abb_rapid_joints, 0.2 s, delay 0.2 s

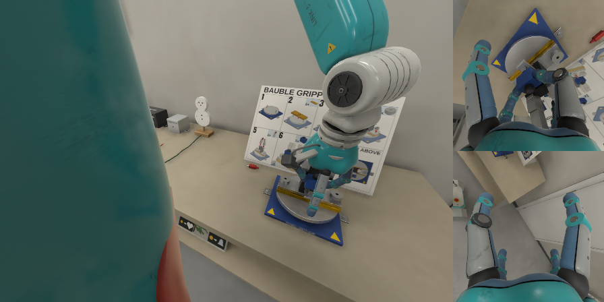R joints 1 63 43 135 -79 90 -101, 329 -370 432, 57 50 -66, 73 -67 13, 126, tips 0 -73 123, 72 0 123, 0 72 123, -72 0 123. L joints 102 38 -126 112 -107 47 -137, 415 191 132, 20 12 -97, -54 84 -1, 27, tips 0 19 122, 76 0 122, 0 -22 122, -76 0 122. Torso joints 606. Base. Head 60 33. Camera 121 77 371, 42 72 -54, 86 -51 0
T_ROB_R: MoveAbsJ [1.1,63.2,42.6,134.7,-78.6,90.2,-101.4], vmax, fine, tool0;
T_ROB_R: g_MoveTo 126.1;
T_ROB_R: Set_thumb [0.0,-72.6,123.2];
T_ROB_R: Set_index [72.4,0.0,123.3];
T_ROB_R: Set_middle [0.0,72.4,123.3];
T_ROB_R: Set_ring [-72.4,0.0,123.3];
T_ROB_L: MoveAbsJ [101.6,37.6,-126.3,112.1,-107.0,46.7,-137.1], vmax, fine, tool0;
T_ROB_L: g_MoveTo 26.9;
T_ROB_L: Set_thumb [0.0,18.5,121.5];
T_ROB_L: Set_index [75.6,0.0,121.6];
T_ROB_L: Set_middle [0.0,-21.8,122.2];
T_ROB_L: Set_ring [-75.9,0.0,121.8];
Set_torso [606.3];
Set_base [0.0,0.0,0.0];
Set_head [59.6,32.9];

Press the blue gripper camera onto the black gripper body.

T_ROB_R: Set_ring [-72.3,0.0,123.3];
T_ROB_L: MoveAbsJ [100.5,37.4,-126.3,112.5,-110.7,46.5,-133.9], vmax, fine, tool0;
T_ROB_L: g_MoveTo 12.2;
T_ROB_L: Set_thumb [0.0,-9.5,102.5];
T_ROB_L: Set_index [75.7,0.0,121.5];
T_ROB_L: Set_middle [0.0,20.2,87.2];
T_ROB_L: Set_ring [-75.6,0.0,121.9];
Set_head [59.5,32.9];
